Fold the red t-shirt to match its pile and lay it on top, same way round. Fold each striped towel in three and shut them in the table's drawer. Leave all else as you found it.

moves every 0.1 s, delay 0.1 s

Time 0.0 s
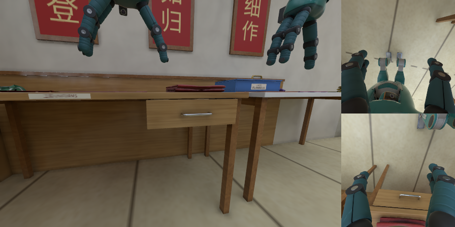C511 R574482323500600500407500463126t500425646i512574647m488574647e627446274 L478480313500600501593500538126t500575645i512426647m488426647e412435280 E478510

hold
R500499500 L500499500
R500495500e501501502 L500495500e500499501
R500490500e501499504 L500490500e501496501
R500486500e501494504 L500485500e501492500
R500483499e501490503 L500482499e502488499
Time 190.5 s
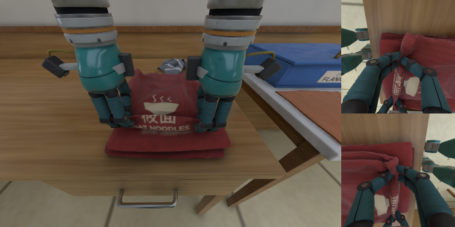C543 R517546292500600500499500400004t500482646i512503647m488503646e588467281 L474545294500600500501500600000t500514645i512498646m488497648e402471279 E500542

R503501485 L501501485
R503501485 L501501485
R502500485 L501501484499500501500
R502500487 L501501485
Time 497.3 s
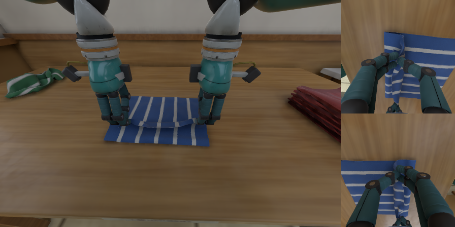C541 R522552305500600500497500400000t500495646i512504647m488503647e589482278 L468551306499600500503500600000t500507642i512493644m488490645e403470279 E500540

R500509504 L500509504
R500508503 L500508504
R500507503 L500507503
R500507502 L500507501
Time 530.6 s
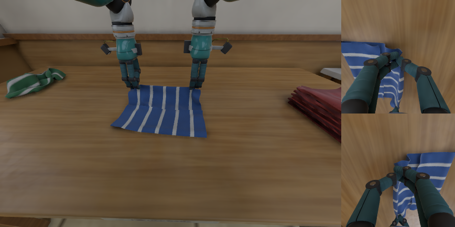C541 R523546341500600501488501401000t500501642i512499644m488503647e570477284 L466547348500600500516500599000t500504645i512494646m488495646e427475286 E500540

R498491480 L497492481500499500500
R498494476500501500500 L497494478499499500500
R497496473 L496496476
R497499472 L496499475
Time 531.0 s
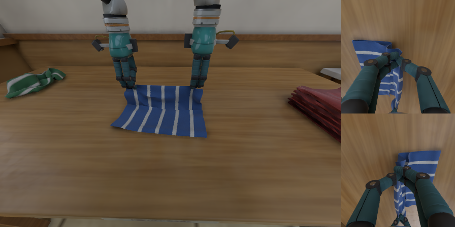C541 R522541333500600501486501401000t500501642i512499644m488503647e576475283 L466544340500600500514500599000t500504645i512494646m488495646e417471284 E500540

R498503472 L496503475
R498509474 L497507476
R498513476 L497511478
R498517480 L497515482
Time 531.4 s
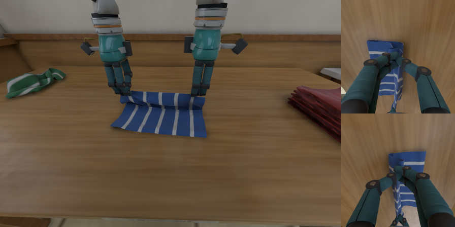C541 R520542322500600502486502401000t500501642i512499644m488503647e582476282 L464545329500600500514500599000t500504645i512494646m488495646e409470282 E500540

R499519484499500500500 L498516485
R499519489 L498516489
R499517492 L498515493
R499515494 L499514495
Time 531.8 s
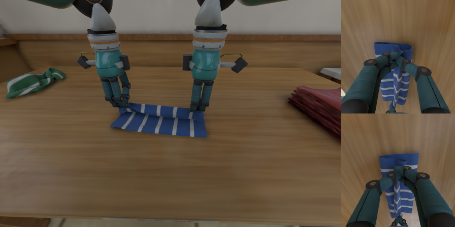C541 R519550314500600501486501401000t500501642i512499644m488503647e584480280 L463551323500600500514500599000t500504645i512494646m488495646e405473280 E500540

R500512496 L500511496
R500507498 L500506498
hold
hold
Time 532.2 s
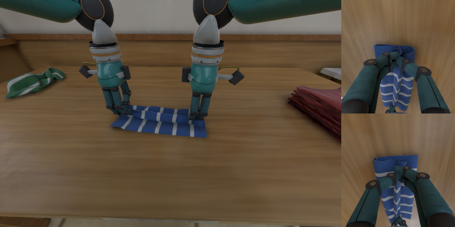C541 R519555312500600501486501401000t500501642i512499644m488503647e584483280 L463556321500600500514500599000t500504645i512494646m488495646e405476279 E500540

hold
hold
hold
L500499500
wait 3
R501500501497500501500t500516490i500490494m500482489 L499500501497500501500t500477486i500517491m500517491
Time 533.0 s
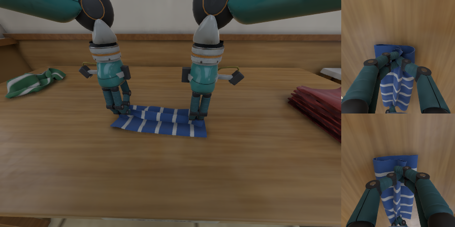C541 R519555313500600501486501401000t500501642i512499644m488503647e584483280 L463556321500600500514500599000t500504645i512494646m488495646e405475279 E500540

R501501501494500501500t500501497i500503499m500496495 L499500501494500501500t500493494i500504496m500504496
R501502501492500501500t500483502i500516502m500513499 L500500501493500501500t500512499i500490500m500488500
R501502501492500501500t500481503i500520503m500518500 L500500501493500501500t500519500i500485500m500483500
R500501500492500501500t500476504i500519503m500518501 L500500501492500501500t500521501i500483501m500482501
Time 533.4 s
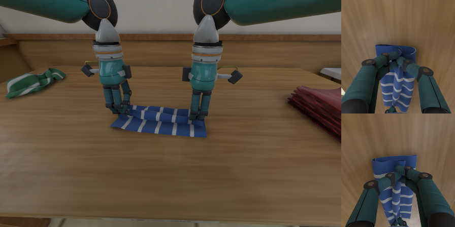C541 R519556313499600492486491401000t500496642i512504643m488507645e583483280 L463556321499600491514509599000t500508644i512490645m488491645e408476280 E500540

R500501500492500501500t500486502i500513502m500512501 L501500501492500501500t500512501i500490501m500489501
R499501500492500501500t500493501m500505500 L500500501493500501500m500496501
R500501500493500501500 L500500501493500501500t500499500
R500501500493500501500 L500501501492500501500
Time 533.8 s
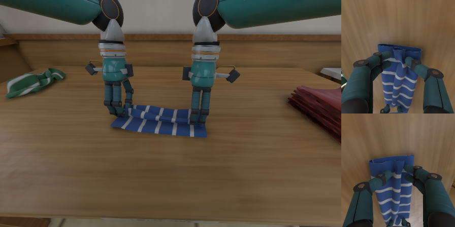C541 R519556312497598480487479403027t500477645i512521646m488522646e580485281 L463556321497598480513520597030t500524645i512478646m488477647e413477282 E500540

R500501499492500501500 L501501501492500501500
R500501499492500500500 L500500501493500501500
R500501499493500500500 L499500500493500501500
R499500496496500501500 L499500497
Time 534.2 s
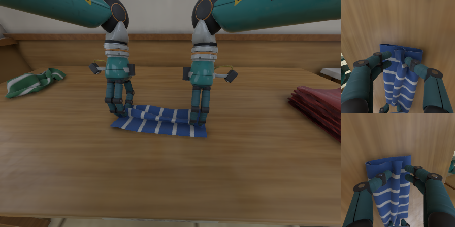C541 R519556311496595469487468406028t500477645i512522646m488522646e576486281 L463555321496595469513531594028t500523645i512478646m488478647e419479284 E500540

R500500494 L499501494
R501500491 L498501490
R500501488 L498501487
R500501487 L497500486
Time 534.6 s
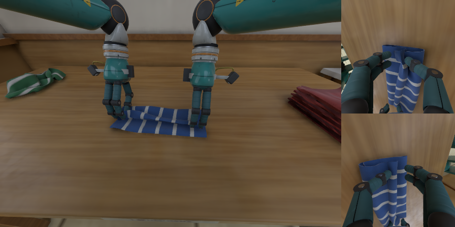C541 R519556308495594467487466407028t500477645i512522646m488522646e577487281 L462556318495594467513533593028t500523645i512478646m488478647e418480284 E500540

R500500488 L497500486
R500500489 L497500487
R500500490 L497500487
R500500489 L496500487
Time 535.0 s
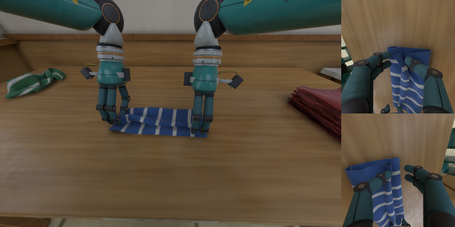C541 R519557303495594467487466407028t500477645i512522646m488522646e580487280 L461556312495594467513533593028t500523645i512478646m488478647e413479282 E500540

R500500489 L496500487499500500500
R500500490 L497500488
R500500492 L497500490
R499500493 L497500493
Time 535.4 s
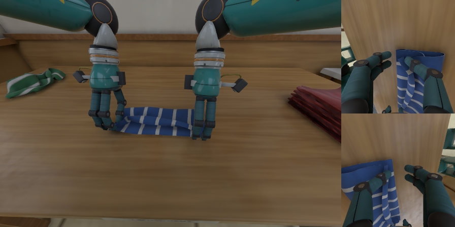C541 R519556299495594467487466407028t500477645i512522646m488522646e582488279 L459556307495594467513534593028t500523645i512478646m488478647e408479280 E500540

R499501495 L499500494
L500501497
R500502499 L500502499
R500502499 L500503500
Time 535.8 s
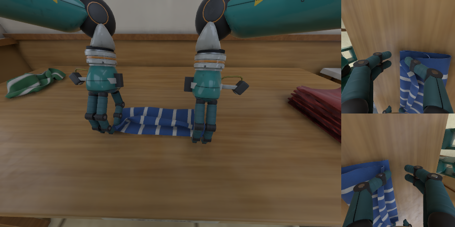C541 R518557297495594467487466407028t500477645i512522646m488522646e583488279 L459556305495594466513534593028t500523645i512478646m488478647e406478280 E500540

L500502499501500500500
R500497500503500499500 L500497499503500500500
R500492500506500499500 L499491500506500499500
R499486501507500499500 L500485501508500499500
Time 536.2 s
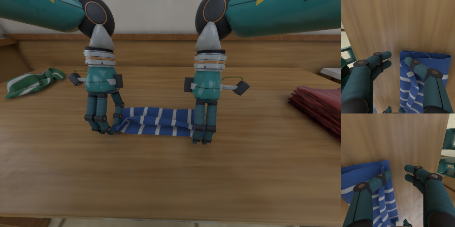C541 R518556297496595469487469406028t500477645i512522646m488522646e584488278 L459556305496595469513531594028t500523645i512478646m488478647e405478279 E500540

R500482502508500499500 L501482501508500499500
R500483502508500499500 L502483503508500499500
R500486503508500499500 L501485503508500499500
R499490504509500499500 L502490504509500499500
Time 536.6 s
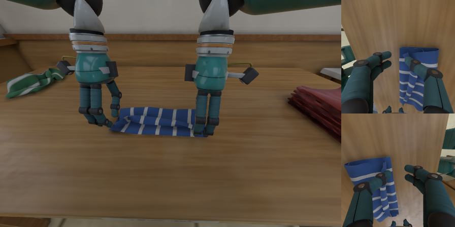C541 R518550298497598481486481403028t500477645i512522646m488522646e586483279 L459549306497598481513519597028t500523645i512478646m488478647e401473278 E500540

R499493507510500499500 L503494505510500498500
R500496509511500499500 L504497506511500498500
R500498510511500499500 L504498508511500499500e496493498
R500499506507500499500 L503499505
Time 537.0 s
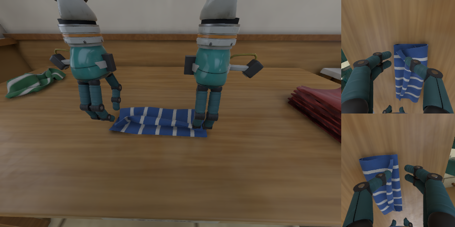C541 R518547302499600496486496401028t500477645i512522646m488522646e588480279 L461546309500600497514503599028t500523645i512477646m488478647e397470276 E500540

R500499502 L501499502502500499500
hold
hold
R500500500
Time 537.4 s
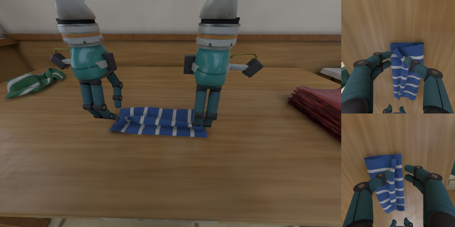C541 R518547303500600500486500401028t500477645i512522646m488522646e588479279 L461546310500600500514499599028t500523645i512477646m488478647e397469276 E500540

hold
hold
hold
R498500504t500504500i500496500m500496500 L505500504500499501500t500496500i500504500m500505500
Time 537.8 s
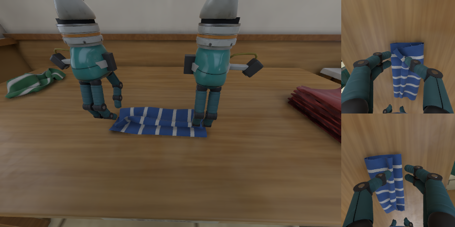C541 R518547303500600500486500401028t500477645i512522646m488522646e588479279 L461546310500600500514500599028t500523645i512477646m488478647e397469276 E500540

R496501508500499500500t500505500i500495500 L510501507i500505500m500506500
R495501510t500505500m500496500 L513501509t500496500
R494502511t500504500i500496500m500496500 L513502510500499500500t500496500i500505500m500504500
R493502511500499500500t500503499i500498499m500498499 L514502510t500494498i500504499m500505498
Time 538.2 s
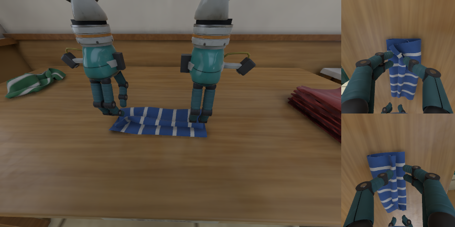C541 R517547306500600500487500401019t500482645i512517647m488518646e585479280 L465546313500600500513500599020t500519645i512482647m488483647e401470278 E500540

R494503510t500511496i500492497m500492497 L514504510t500498500i500503500m500502500
R495504510500499500500t500503499i500498499m500498499 L513504510500499500500t500494498i500505498m500506498
R495506510t500508497i500494498m500494498 L512505509t500501501i500500501m500499500
R495506508500499500500t500495502i500503502m500502502 L510506507t500496499i500504499m500504499
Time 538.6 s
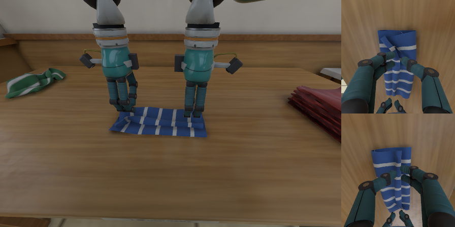C541 R514549311500600499488499401007t500488643i512512645m488513645e581480281 L471548317499600500511500599010t500514644i512486646m488487646e407472281 E500540

R496506506t500501501i500500501m500500501 L508507505500499500500t500503501i500498501m500497501
R498507504501499500500t500494503i500503502m500503502 L505508504t500502501m500498501
R499508502i500502501 L502508502
R500509500m500501501 L501509501
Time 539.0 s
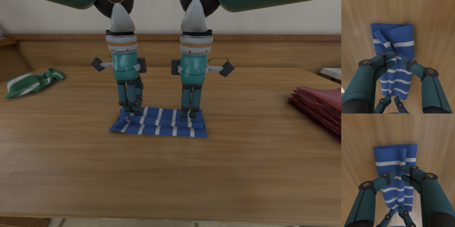C541 R513551314500600500490500401010t500486645i512514646m488514646e579481282 L474551319499600500510500599013t500515645i512486646m488486646e412474282 E500540

R500510500 L500510500
R500511500 L500510500
R499511500 L500511500
R500511500 L500511500
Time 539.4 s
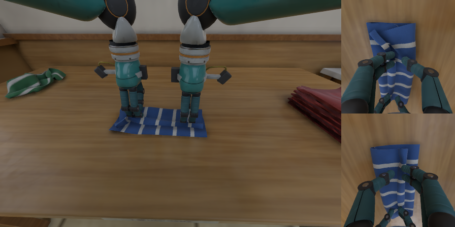C541 R513556313500600500490500401014t500484646i512515647m488515647e578483281 L474555319499600500510500599014t500516645i512485646m488485647e413476282 E500540

R500510500 L500509500
R500506500 L500505500
hold
L500500500500499500500
